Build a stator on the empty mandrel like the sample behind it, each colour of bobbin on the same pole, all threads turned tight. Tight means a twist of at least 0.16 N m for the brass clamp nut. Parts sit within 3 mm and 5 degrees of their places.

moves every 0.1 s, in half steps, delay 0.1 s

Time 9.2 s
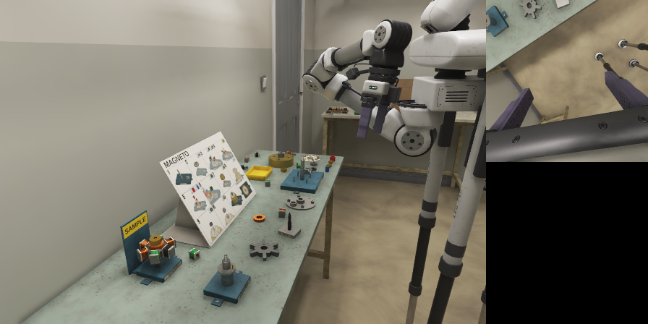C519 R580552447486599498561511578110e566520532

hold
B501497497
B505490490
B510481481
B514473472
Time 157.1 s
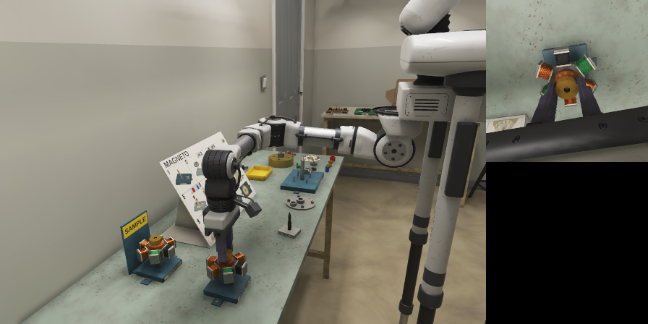C519 R487617416501600500460500408030e522560501

R501500502502618499500
R501500502502620499500
R501500502502620499500
R501500502502618499500
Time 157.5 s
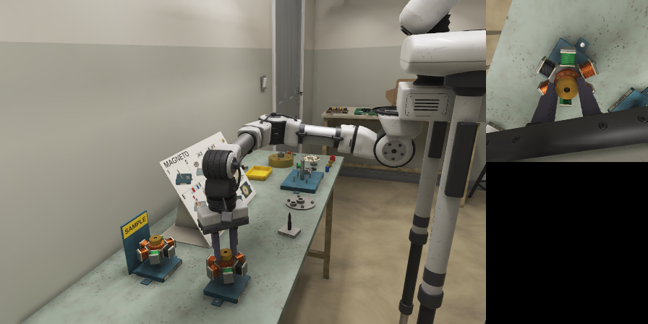C519 R487617416500600499405500470030e523558501

R501500502504618498500e499492494
R501500502504618498500
R501500502502618499500
R501502502502618499500
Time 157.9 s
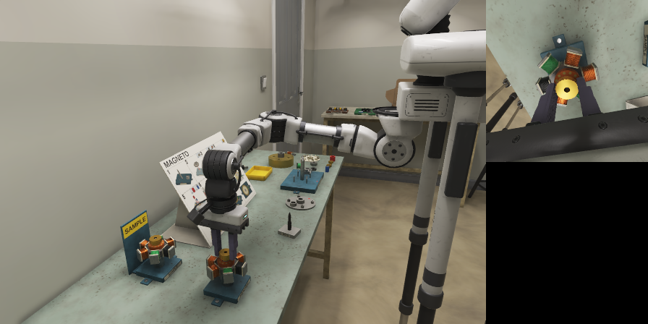C519 R487617416500600500415500553031e523556500

R501502502502620499500
R501502502502620499500
R501502502502618499500
R501502502502618499500
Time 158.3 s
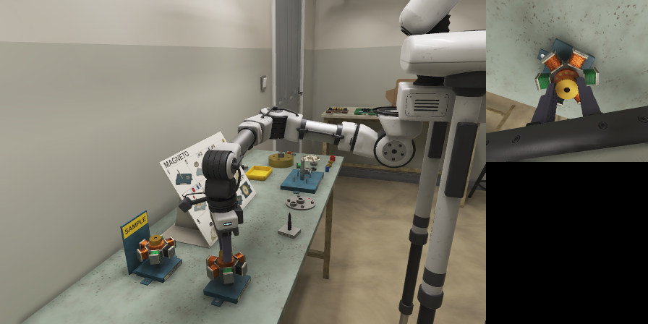C519 R487617416500600500485500599030e523552500

R501502502502618499500e502490499
R501502502502618499500
R501502502502618499500
R501502502502618499500
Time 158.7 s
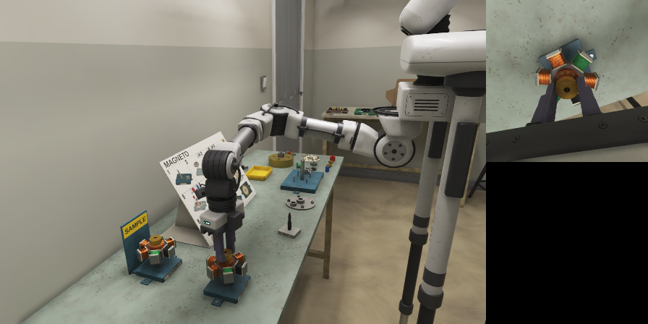C519 R487617416500600499564500577030e524550500

R501502502502618499500
R501502502504610498510
R501502502504572498500
hold
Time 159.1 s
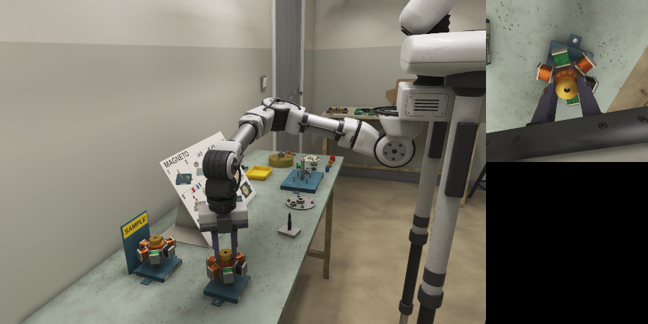C519 R487617416500600499600500504030e525545499

hold
R500500500499492498500
R500500500499452498500
R500500500498408501500
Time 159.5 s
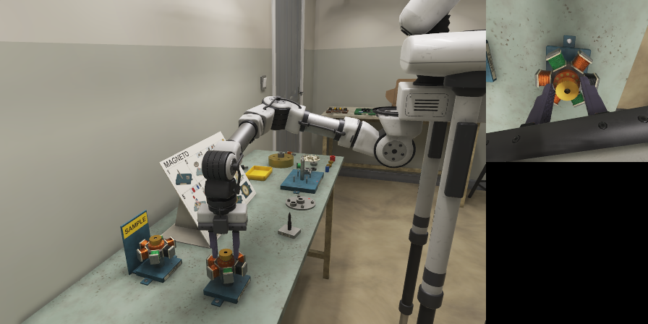C519 R487617416501600500600499493040e525545498

R500500500498386501500
R500498500500384500500
R500500500500382500500
R500500500500382500500
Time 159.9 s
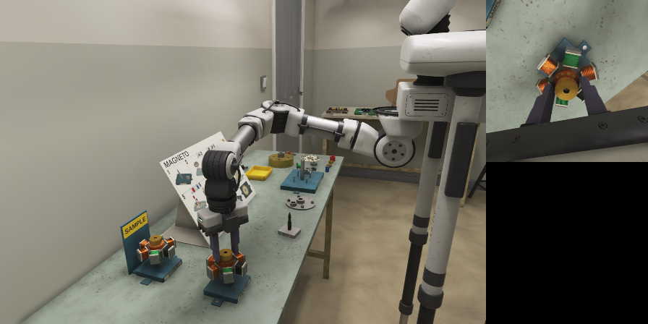C519 R487617416501600500579500562040e524548499

R500500500497382499500
R500500500497382499500
R500500500500382500500
R500500500500382500500
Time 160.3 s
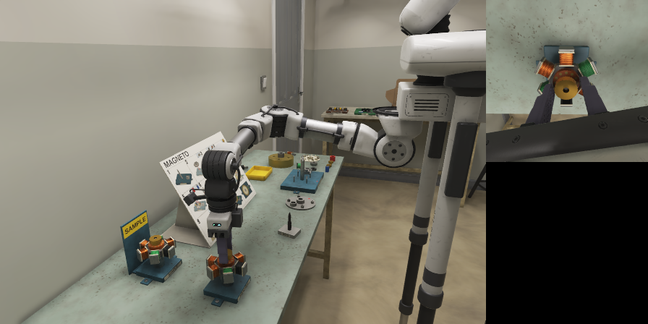C519 R487617416501600500504500600040e523552500

R499500498498382501500
R498500501498382501500
R500500500500382500500
R502500499499382498500
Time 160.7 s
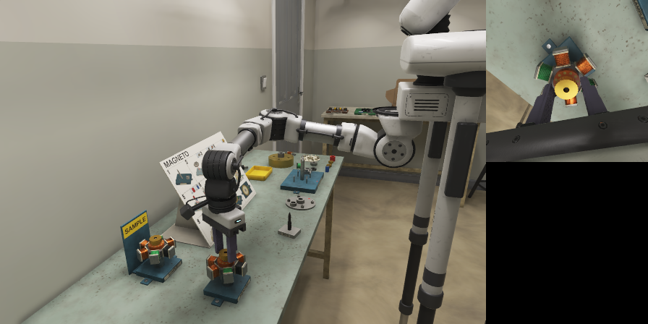C519 R487617416500600500427500569040e523555500

R500500500499382498500
R498500501498382501500
R500500500498382501500
R502500499500382500500
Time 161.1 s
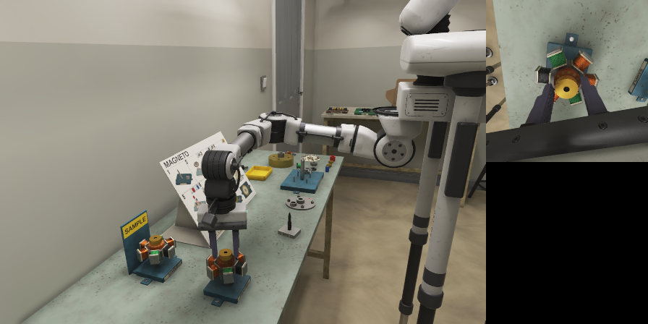C519 R487617416500600500400500490040e523557500

R500500500499382498500
R500500500499382498500
R500500500500382500500
R500500500498390501500
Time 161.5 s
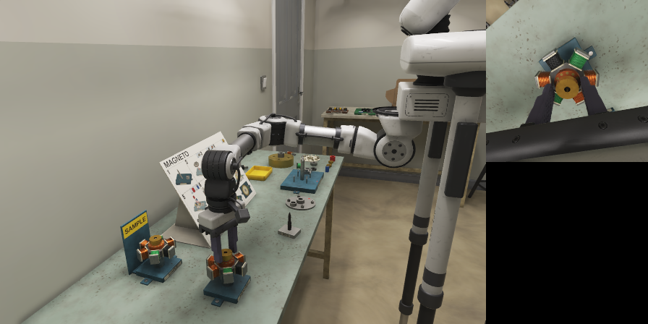C519 R487617416501600500442500418040e523559501

R500500500498430501500
R500500500500472500500
hold
hold
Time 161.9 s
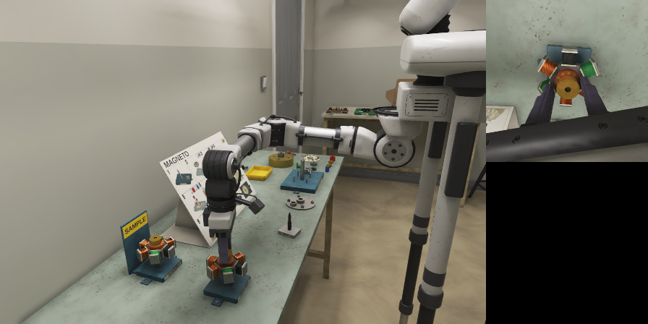C519 R487617416500600500492500400040e523560501

R500500500500502500460
hold
hold
hold
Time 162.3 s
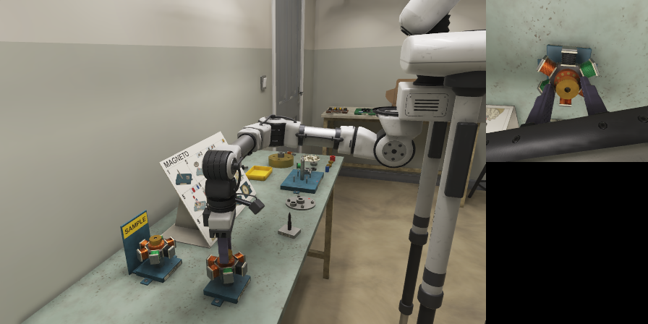C519 R487617416500600500491500400040e522560501

hold
hold
R501500502500508500500e499506498
R501500502500548500500e499504498
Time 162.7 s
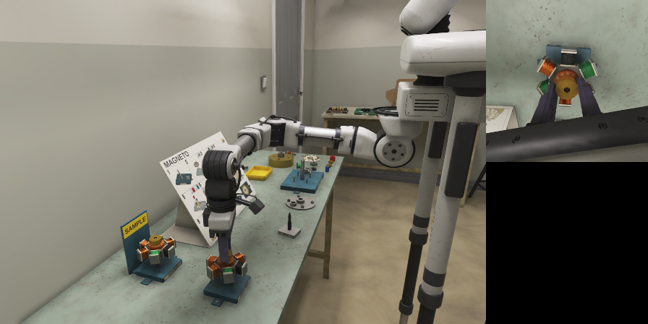C519 R487617416500600500491500400030e522560501

R501500502500590500500
R501500502502612499500
R501500502502618499500
R501502502502620499500
